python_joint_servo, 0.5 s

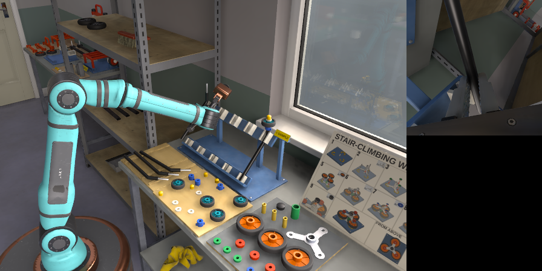R joints -64 9 106 78 71 -74, 179 725 185, -75 59 -32, -64 -49 59, 15. Base. Camera 1237 -387 924, -60 63 -49, 74 68 -2
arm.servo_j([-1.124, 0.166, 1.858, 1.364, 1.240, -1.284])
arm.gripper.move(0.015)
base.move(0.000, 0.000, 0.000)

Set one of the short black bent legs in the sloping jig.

arm.servo_j([-1.122, 0.187, 1.846, 1.382, 1.275, -1.330])
arm.gripper.move(0.000)
